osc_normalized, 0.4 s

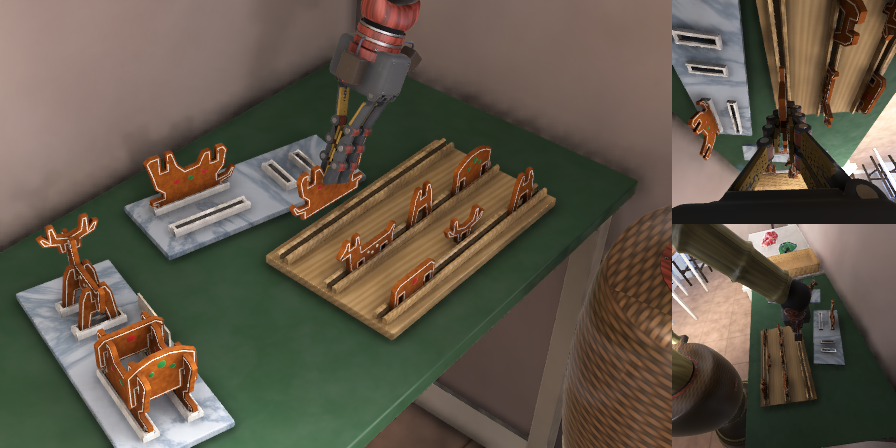R 552 137 118, 4 41 -91, -100 8 0, 6. Camera -186 1104 997, 47 -62 -63, -78 -63 4

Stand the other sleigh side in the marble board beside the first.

[0.081, 0.052, 0.034, -0.004, 0.006, -0.411, 0.88]
